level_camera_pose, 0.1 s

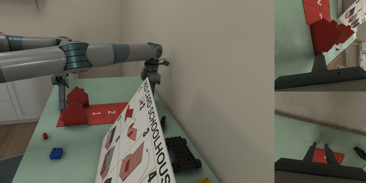R 80 442 756, 0 100 0, 31 0 -95, 38. L -335 450 668, 17 70 -70, 16 -72 -68, 0. Camera 1317, 2 46 89, 100 -5 0
R520611439500600500531500405038 L416612417517570430516428432000

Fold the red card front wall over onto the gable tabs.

R519614439500600500531500405038 L416614417517571431517429431000
